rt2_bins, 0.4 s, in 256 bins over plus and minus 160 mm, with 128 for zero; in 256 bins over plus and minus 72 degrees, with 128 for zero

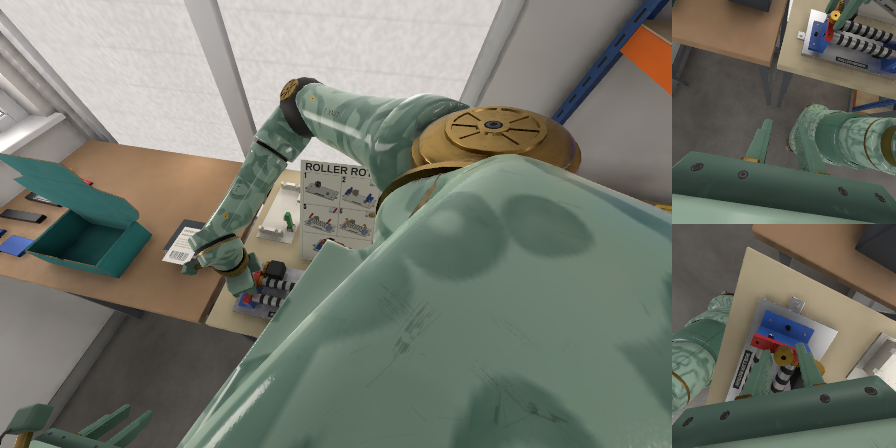R 364 -146 83, 2 -2 -100, 82 -58 3, 33. L 339 144 154, 16 -45 -88, -94 -33 0, 32. Base. Head -60 55. Camera 62 -62 670, 29 -49 -82, -86 -50 0

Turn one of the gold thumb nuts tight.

0 129 128 128 127 130 215 178 128 128 128 128 128 128 181 128 128 128 128 128
